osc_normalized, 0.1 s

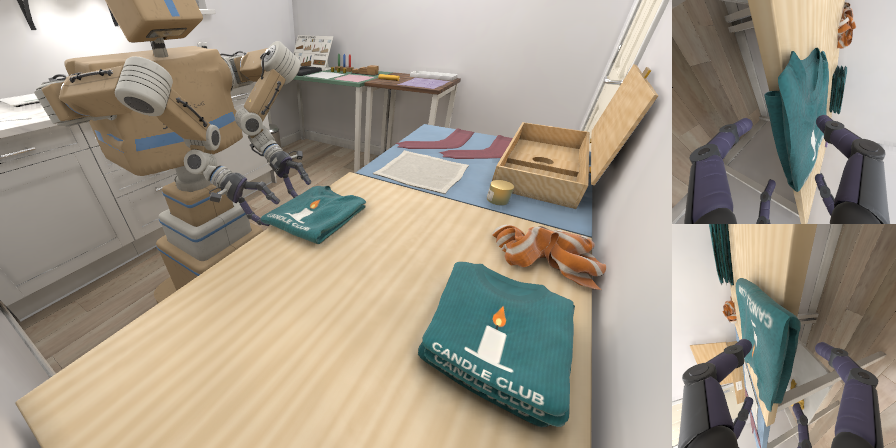R 491 -74 12, 86 18 -47, -46 -10 -88, 75, tips 0 -46 146, 0 45 147. L 491 72 11, 86 -18 -47, 46 -10 88, 75, tips 0 46 146, 0 -46 147. Base. Camera 1059 -558 468, -48 67 -57, 82 57 -1

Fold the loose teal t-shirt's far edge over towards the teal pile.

[0.036, 0.000, -0.011, 0.000, 0.000, 0.000, -0.20, 0.000, 0.000, 0.000, 0.000, 0.000, 0.000, 0.036, 0.001, -0.006, 0.000, 0.000, 0.000, -0.21, 0.000, 0.000, 0.000, 0.000, 0.000, 0.000, 0.000, 0.000, 0.000]
